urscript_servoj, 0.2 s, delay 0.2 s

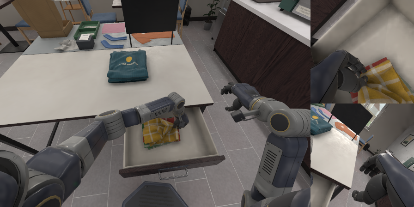R joints 63 24 -45 128 35 -82 -5, 469 -255 1021, 40 7 -91, 90 15 40, 52, tips 15 13 124, 21 80 126, 4 80 125, -13 81 122, -27 83 109. L joints -10 54 -69 44 58 -64 -28, 486 -86 728, -8 36 -93, -21 90 37, 1, tips 16 -42 123, 21 -58 125, 4 -57 124, -12 -56 122, -27 -58 109. Torso joints 576. Base. Head 5 52. Camera 108 5 1431, 61 5 -79, 9 -100 0
servoj([1.1080, 0.4150, -0.7797, 2.2422, 0.6118, -1.4286, -0.0877]) # right
rq_move(118) # right
set_thumb([0.015, 0.013, 0.124]) # right
set_index([0.021, 0.080, 0.126]) # right
set_middle([0.004, 0.080, 0.125]) # right
set_ring([-0.013, 0.081, 0.122]) # right
set_little([-0.027, 0.083, 0.109]) # right
servoj([-0.1763, 0.9491, -1.1961, 0.7658, 1.0058, -1.1166, -0.4850]) # left
rq_move(253) # left
set_thumb([0.016, -0.042, 0.123]) # left
set_index([0.021, -0.058, 0.125]) # left
set_middle([0.004, -0.057, 0.124]) # left
set_ring([-0.012, -0.056, 0.122]) # left
set_little([-0.027, -0.058, 0.109]) # left
set_torso([0.576])
set_base([0.000, 0.000, 0.0000])
set_head([0.0873, 0.9066])

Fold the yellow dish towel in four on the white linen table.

rq_move(117) # right
set_index([0.021, 0.081, 0.126]) # right
set_middle([0.004, 0.081, 0.125]) # right
set_little([-0.027, 0.084, 0.109]) # right
servoj([-0.1353, 0.9244, -1.1869, 0.8183, 1.0048, -1.0886, -0.4971]) # left
rq_move(191) # left
set_thumb([0.015, -0.028, 0.124]) # left
set_index([0.021, -0.065, 0.125]) # left
set_middle([0.004, -0.065, 0.125]) # left
set_ring([-0.012, -0.066, 0.122]) # left
set_little([-0.027, -0.069, 0.109]) # left
set_base([0.000, 0.000, 0.0001])
